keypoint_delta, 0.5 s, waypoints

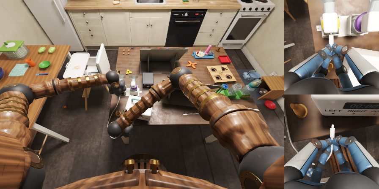R -116 893 287, 7 93 35, 57 25 -79, 0, tips 0 -8 180, 13 2 177, 2 11 180, -10 2 181. L -176 821 550, 0 96 29, 74 -19 64, 0, tips 0 10 181, 8 -1 183, -1 -10 184, -9 1 183. Base. Head 0 57. Camera 939, 0 84 54, 100 0 0

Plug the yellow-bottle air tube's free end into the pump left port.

R500500501t500513493i488498493m498479488r522498487 L498499509500500502500500502t500469479i454501466m501547466r548499466 B500500500 E499500
